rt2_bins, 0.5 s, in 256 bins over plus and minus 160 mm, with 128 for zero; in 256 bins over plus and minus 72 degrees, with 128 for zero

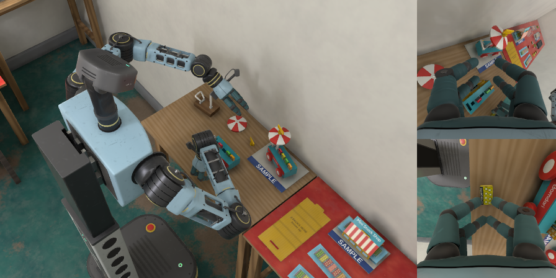R 326 -87 41, 0 1 -100, 100 9 0, 14, tips 18 -15 130, 19 15 130, -19 6 127, -19 -6 127. L 556 -26 203, 28 -73 -63, -46 -67 57, 26, tips 19 21 131, 19 -21 131, -19 -21 131, -19 20 131. Base. Camera -230 -840 1578, 35 46 -81, 78 -63 -2

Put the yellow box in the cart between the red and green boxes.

0 160 129 180 155 118 108 255 128 128 128 128 128 128 128 128 128 128 128 128 128 128 128 128 128 128 196 128 128 128 128 128 128 128 128 128 128 128 128 128 128 128
